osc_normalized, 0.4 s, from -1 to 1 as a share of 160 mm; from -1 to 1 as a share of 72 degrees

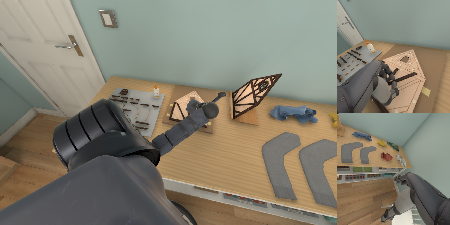R 325 -488 409, 0 0 -100, 100 0 0, 96, tips 15 -12 123, 21 106 124, 4 106 125, -13 107 122, -28 104 102. L 528 392 48, 37 9 -93, 10 -99 -6, 0, tips 18 -35 106, 19 -55 108, 7 -43 69, -10 -41 61, -21 -40 55. Base. Head 55 50. Camera 95 62 653, 37 53 -77, 82 -58 0

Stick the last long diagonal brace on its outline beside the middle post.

[0.000, 0.000, 0.000, 0.000, 0.000, 0.000, -1.00, 0.000, 0.000, 0.000, 0.000, 0.000, 0.000, 0.000, 0.000, 0.000, 0.000, 0.000, 0.000, 0.000, 0.000, 0.000, 0.069, -0.066, -0.118, -0.002, -0.006, 0.041, 1.00, 0.000, 0.000, 0.000, 0.000, 0.000, 0.000, 0.000, 0.000, 0.000, 0.000, 0.000, 0.000, 0.000, 0.000, 0.000, 0.000, 0.000, 0.000, 0.000, 0.000]
